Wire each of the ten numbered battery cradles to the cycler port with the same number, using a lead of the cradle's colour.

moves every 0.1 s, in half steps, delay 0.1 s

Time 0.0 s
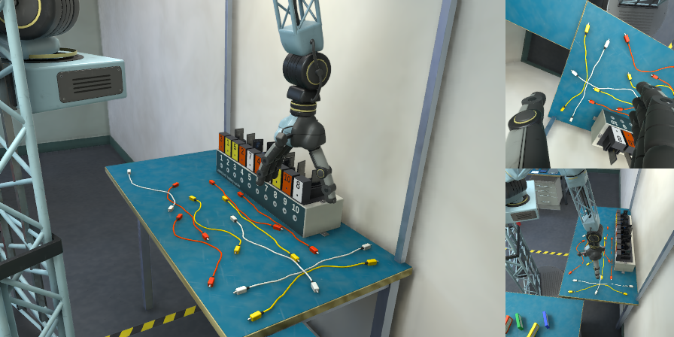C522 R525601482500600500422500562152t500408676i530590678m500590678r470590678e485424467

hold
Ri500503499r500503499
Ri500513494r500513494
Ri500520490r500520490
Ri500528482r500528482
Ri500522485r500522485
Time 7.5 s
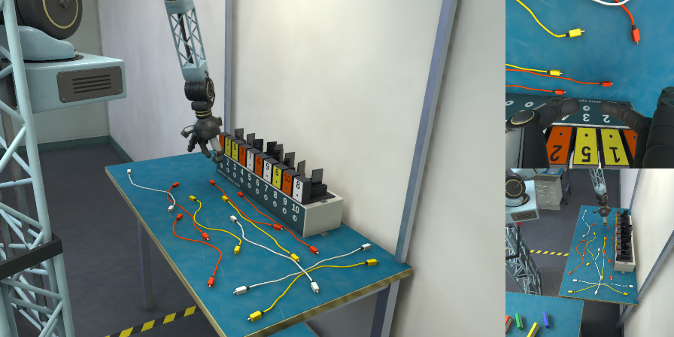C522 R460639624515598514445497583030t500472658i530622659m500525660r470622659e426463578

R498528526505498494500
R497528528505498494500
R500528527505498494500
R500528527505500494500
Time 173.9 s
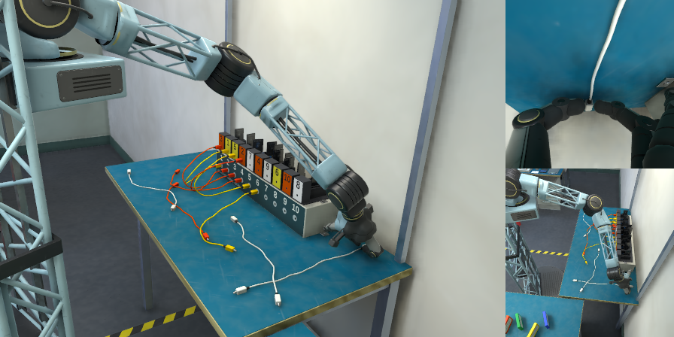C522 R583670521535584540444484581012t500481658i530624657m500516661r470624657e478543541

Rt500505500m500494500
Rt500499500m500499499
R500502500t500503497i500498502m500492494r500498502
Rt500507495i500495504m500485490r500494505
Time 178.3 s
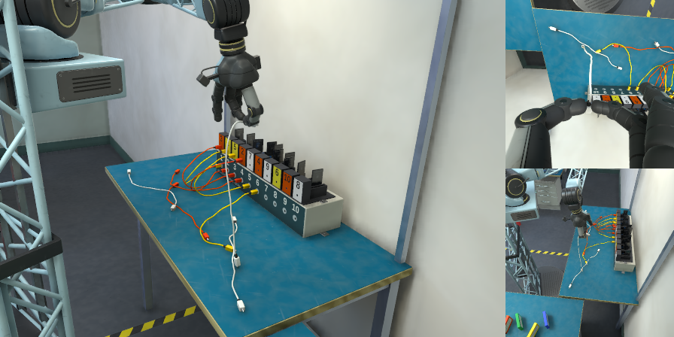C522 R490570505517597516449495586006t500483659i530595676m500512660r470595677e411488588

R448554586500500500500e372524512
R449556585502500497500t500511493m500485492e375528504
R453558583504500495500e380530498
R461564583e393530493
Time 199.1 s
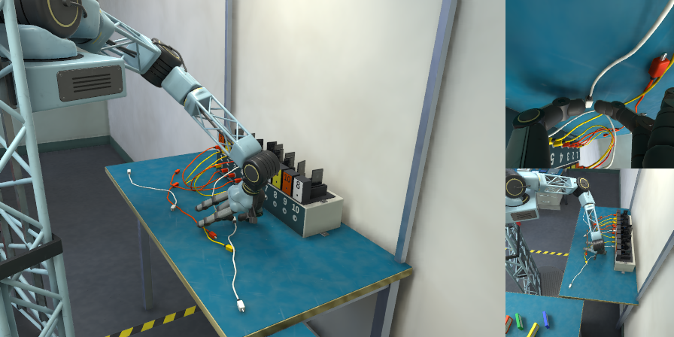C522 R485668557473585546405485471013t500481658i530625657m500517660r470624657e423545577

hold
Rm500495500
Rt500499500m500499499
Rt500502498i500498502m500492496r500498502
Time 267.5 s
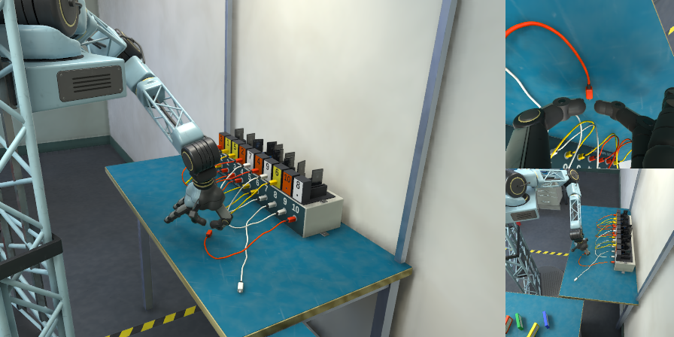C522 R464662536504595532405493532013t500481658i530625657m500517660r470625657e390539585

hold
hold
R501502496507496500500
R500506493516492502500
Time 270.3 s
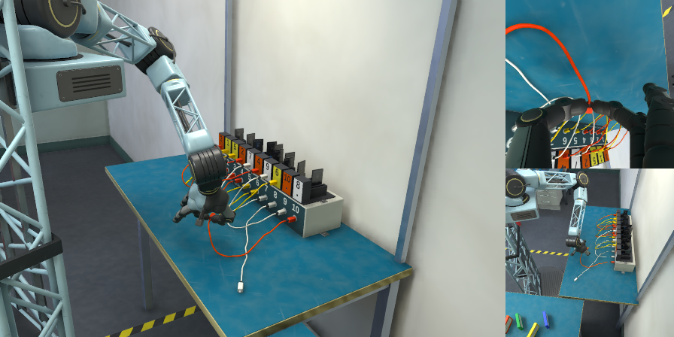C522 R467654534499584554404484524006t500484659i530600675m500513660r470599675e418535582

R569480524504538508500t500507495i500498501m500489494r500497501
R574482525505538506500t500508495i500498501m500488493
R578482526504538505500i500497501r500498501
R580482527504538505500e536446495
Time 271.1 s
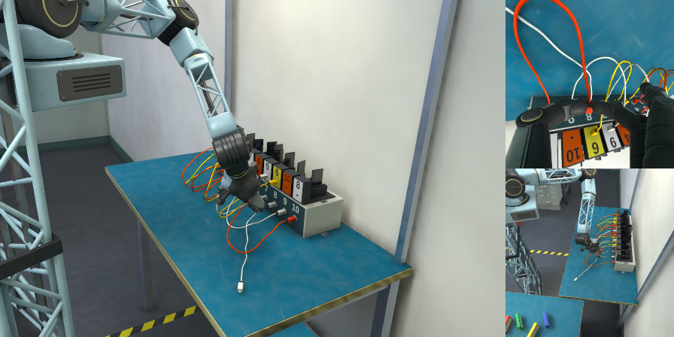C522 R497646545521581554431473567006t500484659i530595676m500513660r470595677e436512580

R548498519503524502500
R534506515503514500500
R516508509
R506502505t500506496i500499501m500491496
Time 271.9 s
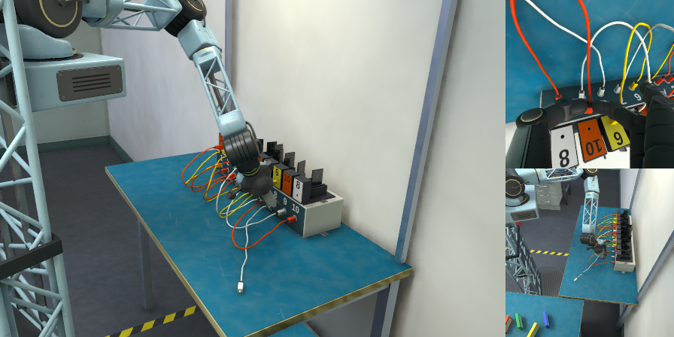C522 R509645549529580552445469578006t500484658i530595677m500514660r470594677e442507578

R517480510
R528472516498500503500e503470500
R530472517498500503500e500472500
R530478517
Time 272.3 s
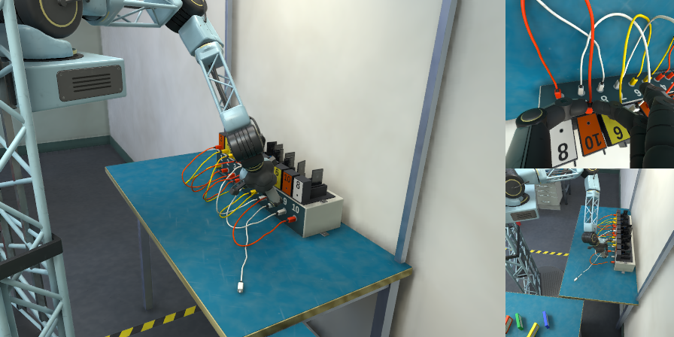C522 R512642551528581552446469578006t500484658i530594676m500514660r470594676e442503578

R526488515
R520498510
R512500507
R509500504
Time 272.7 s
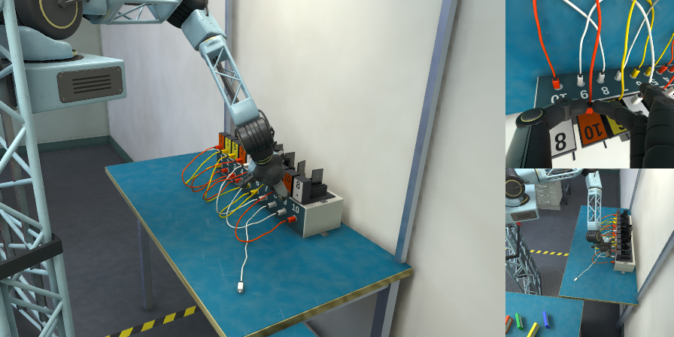C522 R518639554527581551446469578006t500484658i530594676m500514660r470594676e443500578

R506500505
R506500502
Ri500501500r500501500
Rt500505497m500492496
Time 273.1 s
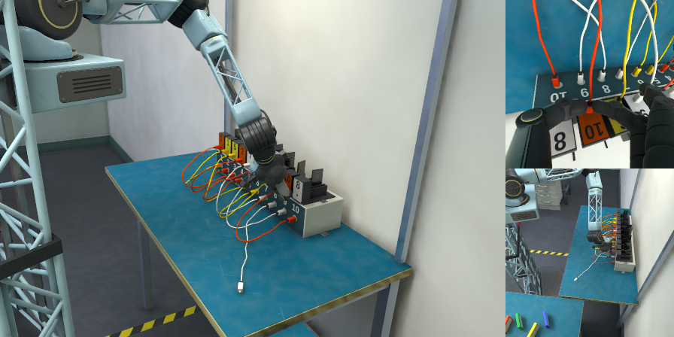C522 R519639555527581551446469578006t500484658i530594676m500514660r470594676e443500577

Rt500506497m500491496
R502500501t500508495i500501500m500488493r500501500
R504500505500498500500t500512493i500502499m500481489r500502499
R508502509500496500500t500515491i500501499m500476485
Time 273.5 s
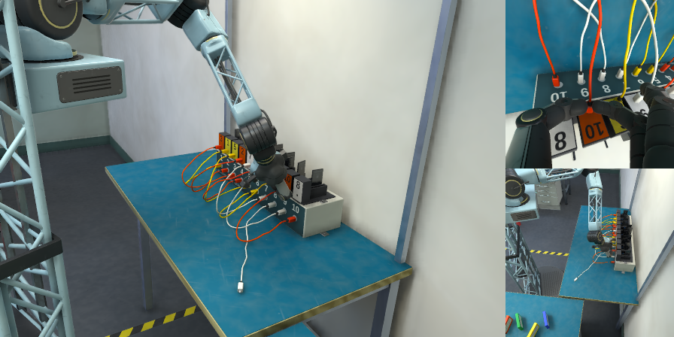C522 R519639555528581551446469578006t500484658i530596676m500514660r470596676e444500577

R513502512501494498500r500499500
R516500515501494498500t500515490i500499500
R518500516501494498500i500499501r500498501
R516500515501494498500i500498501
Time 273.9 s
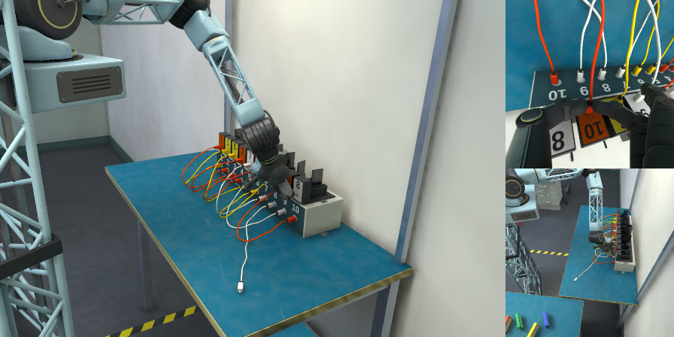C522 R521639556526581552443469576006t500484658i530596675m500514660r470595676e444500577

R515500514501494498500
hold
hold
R504500508t500511494m500480489
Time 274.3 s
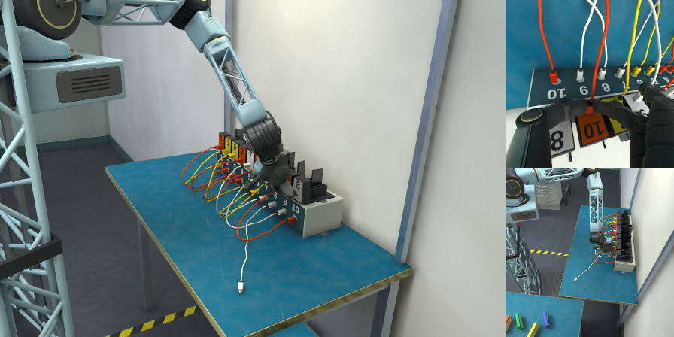C522 R521639556525581553441469575007t500485658i530594676m500515660r470595676e445501576

R493500502t500504498m500493497
R492502501t500500499m500500501
R491500498t500499500m500501500
R489490492m500502500
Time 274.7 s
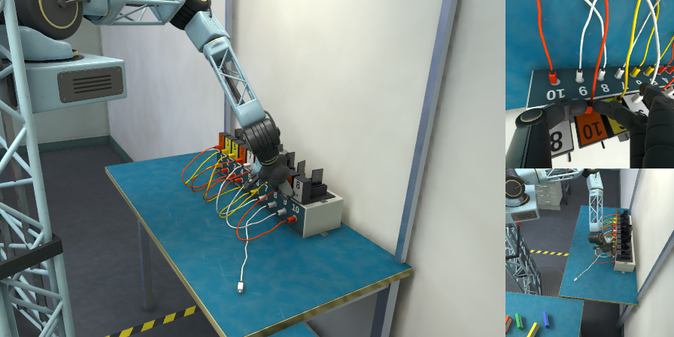C522 R520639556525581553441469574007t500484658i530594676m500514661r470595676e445501577

R485480484500500500500t500498500e492490504
R483468472498506499500t500497500m500503500e489478504
R485464464497514500500i500512494r500511494e489468504
R485476459496526502500i500520489r500517491e486470505
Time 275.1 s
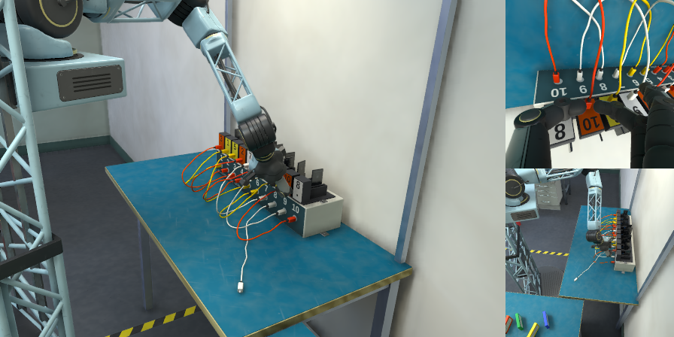C522 R517634551528581552444470577012t500481658i530596676m500517661r470596675e443497578

R487492458496534502500i500520489r500517491
R485506456494538501500i500518488m500500499r500516490
R487508460494538501500i500512491r500514489
R486512462495538504500i500508493r500511491
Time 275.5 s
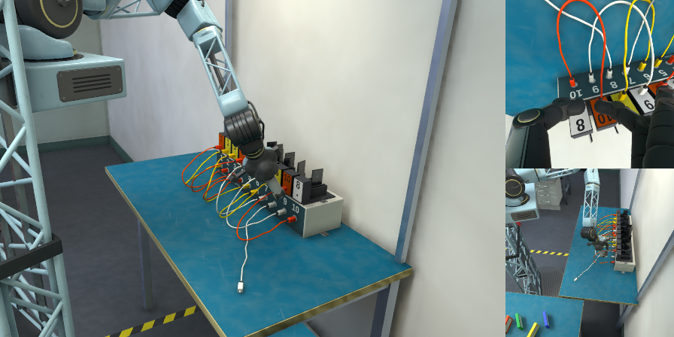C522 R514634542539583541466472590013t500481658i530620661m500517660r470617663e440493579

R485514459495540504500
R485514459495540504500
R485514459493538502500i500504497e485490506
R485514459495538504500r500501499e489494504
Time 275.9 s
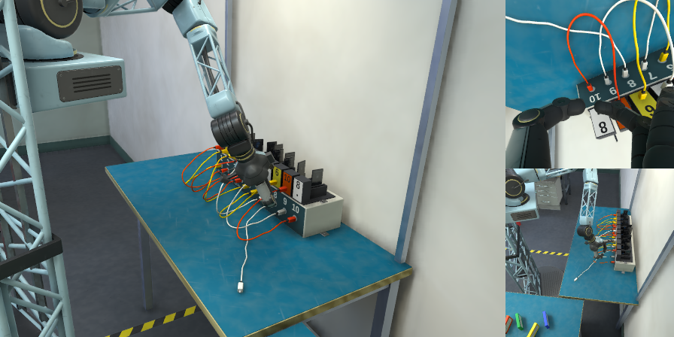C522 R511637533546585526492474596013t500481658i530622660m500517660r470624658e438490579

R487514458495538504500i500503497e493494502
R486514455496540505500e504486498
R486516455495540506500e509488494
R485516454495538506500e513490492
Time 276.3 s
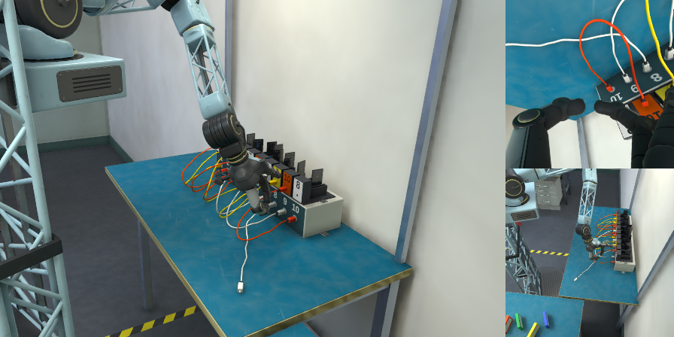C522 R509639525548587513517477596013t500481658i530625657m500517660r470625657e438489579

R485518454496538505500e516492492
R484516451496538505500
R484516451496538505500
R484516451498538506500
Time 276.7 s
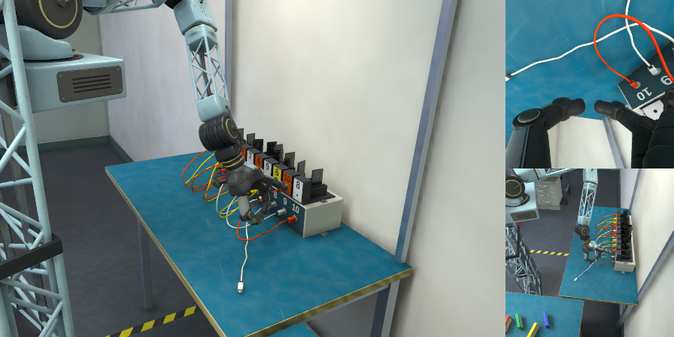C522 R506643515546589498543480588013t500481658i530625657m500517660r470625657e442487577

R483518452498538506500
R484516451498540506500
R483516452500538507500
R485516454500538507500
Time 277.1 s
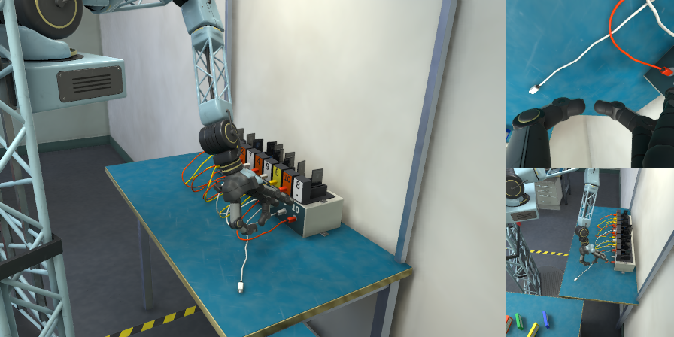C522 R502646505540590485566482573013t500481658i530625657m500517660r470625657e449486573

R485516454500538507500
R486516455500540507500
R485514456500538507500
R487514458501538506500
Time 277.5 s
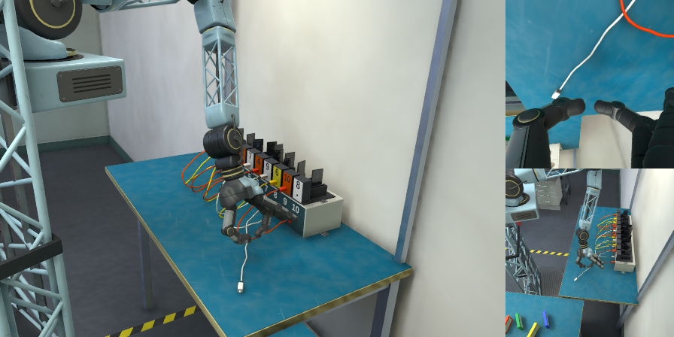C522 R499650495531592475584486552013t500481658i530625657m500517660r470625657e460484566

R488514459502538507500
R487514460502538507500
R487514458504538505500
R485516459504540505500
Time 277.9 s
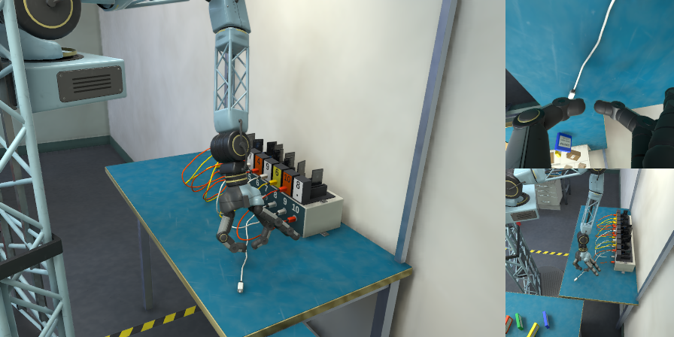C522 R496653487519593469596489527013t500481658i530625657m500517660r470625657e472482556

R487518460504540505500
R489522462504538505500
R487526463504534505500
R491530476502524504500
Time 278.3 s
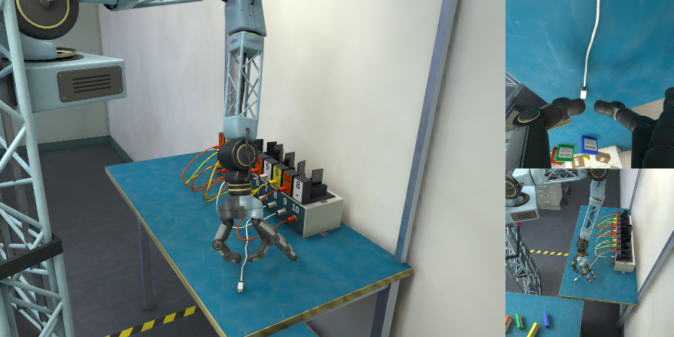C522 R493658478506595468600492497013t500481658i530625657m500517660r470625657e486483540

R495532486502512501500
R498522496502504501500
hold
hold
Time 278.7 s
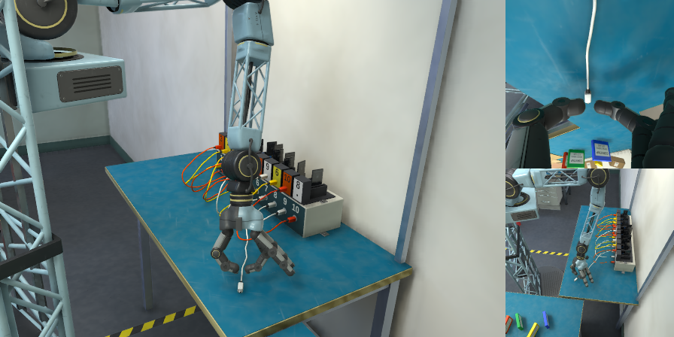C522 R492662476504595469599493491013t500481658i530625657m500517660r470625657e489487536

hold
R497504500492498497500
R497508500484496495500
R495514504478494493500
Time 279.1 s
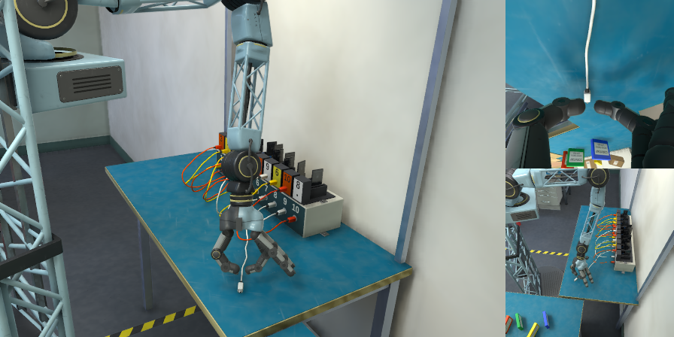C522 R492663476505594466599492492013t500481658i530625657m500517660r470625657e488488538

R498516503476492492500
R499520502476492492500
R499524502477492490500
R498526503485494494500
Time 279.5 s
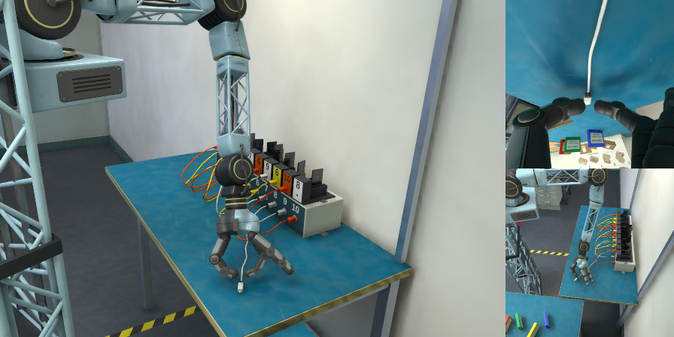C522 R492666476511587452599487498013t500481658i530625657m500517660r470625657e471501558

R499526502t500501500m500499500
R501518498t500505500m500495500
R501510498
Rm500495500
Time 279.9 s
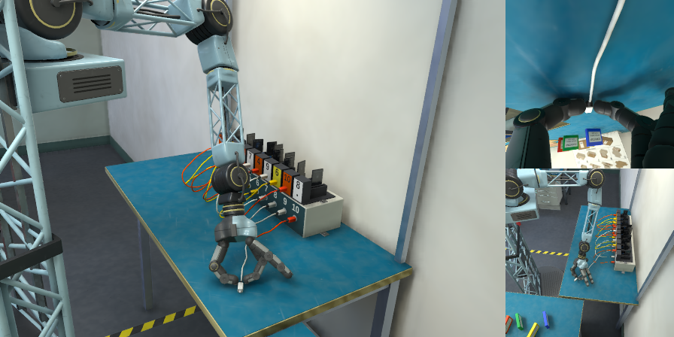C522 R491671475513584448599485500009t500483658i530625657m500515660r470625657e461512566

Rt500501500m500499500
Rt500502498i500498502m500493496r500498502
Rt500506496i500493506m500486492r500493506
Rt500510493m500481488
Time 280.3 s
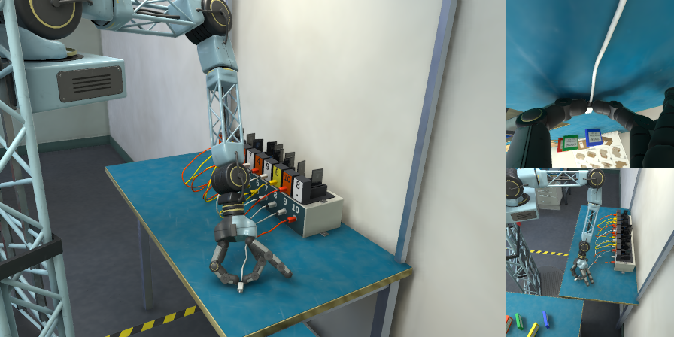C522 R491671476513584448599485501007t500484658i530624657m500514660r470624657e461512566

Ri500492506r500492506
R500498500t500511493i500492506r500492506
R500486500t500508495i500492506m500486492r500492506
R500470500498498499500t500505497i500492505m500491496r500492505
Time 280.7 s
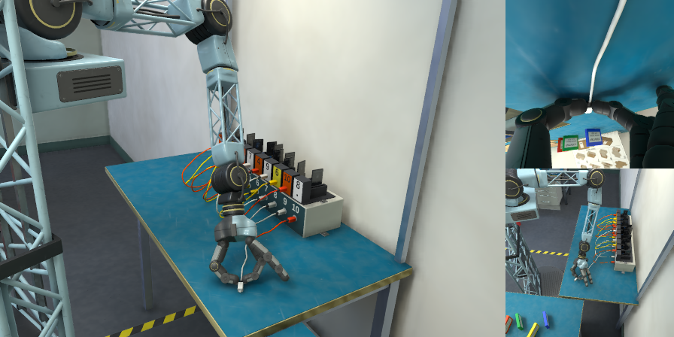C522 R491670476513584448599485501006t500484658i530615665m500513660r470614665e461511566

R499460502498486499500t500504497i500492505m500493496r500492505
R496456505500474497500i500492505r500492505
R494462508500466497500t500504498i500492505r500492505
R496468509500462497500i500492505m500493497r500492505e456492529
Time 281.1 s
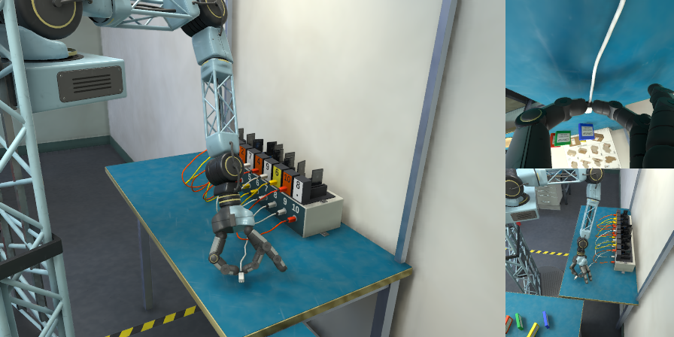C522 R491662477521584450598483513006t500484658i530605671m500513660r470605671e457507569

R497474508500460497500i500493503r500493503e456506525
R498476506500462497500r500496502e451510529
R495480506501462498500i500497501r500498501
R494480508502462497500i500497501m500494497r500497501
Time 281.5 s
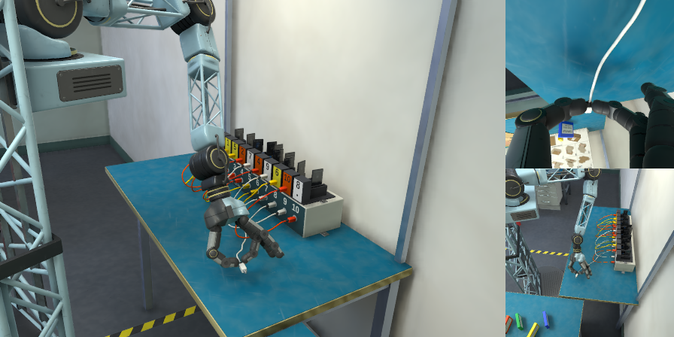C522 R491657478535584458590482539006t500484658i530597675m500513660r470597675e448506575

R497478508502460497500m500493496r500497501
R497480508501460496500t500505497m500492496
R497482510501462496500t500506496m500491495
R499482512502462497500t500507496m500490494
